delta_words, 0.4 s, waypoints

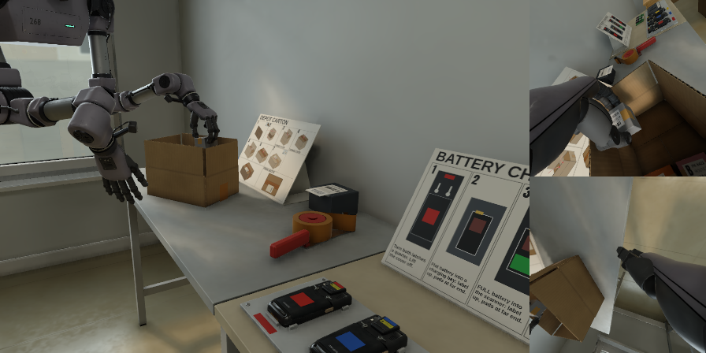R -364 242 1022, 2 14 99, 9 99 -14, 30, tips 56 104 74, 30 143 97, 5 154 102, -20 144 97, -44 122 85. L -216 229 1339, 3 100 -3, -86 5 50, 43, tips 15 -16 124, 23 -74 125, 5 -74 125, -12 -43 56, -28 -40 51. Base. Camera 434, 0 26 96, 100 -1 0

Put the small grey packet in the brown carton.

R away 1t501501500i500500500m500500500r500500500l500500500 L right 8 down 99 away 1 tipaway 6 tipleft 11 close 15t501482496i499509498m500510497r500500500l500501500 B500500500
